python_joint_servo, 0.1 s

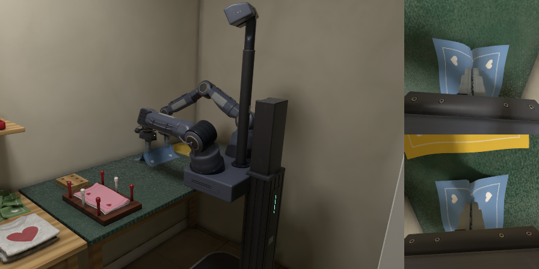R joints -3 66 1 59 -25 59 -72, 628 -160 73, 0 0 -100, -100 2 0, 2. L joints -1 86 52 43 -74 81 -50, 632 -1 72, 0 0 -100, 100 -2 0, 2. Torso joints 572. Base. Camera -713 1190 680, 59 -76 -27, -78 -62 4
right.servo_j([-0.046, 1.150, 0.023, 1.021, -0.441, 1.034, -1.252])
right.gripper.move(0.002)
left.servo_j([-0.024, 1.502, 0.900, 0.755, -1.285, 1.408, -0.875])
left.gripper.move(0.002)
torso.move(0.572)
base.move(0.000, 0.000, 0.000)

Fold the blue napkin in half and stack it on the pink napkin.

right.servo_j([-0.060, 1.103, 0.029, 1.027, -0.434, 1.080, -1.254])
right.gripper.move(0.001)
left.servo_j([-0.041, 1.459, 0.906, 0.756, -1.260, 1.448, -0.877])
left.gripper.move(0.000)
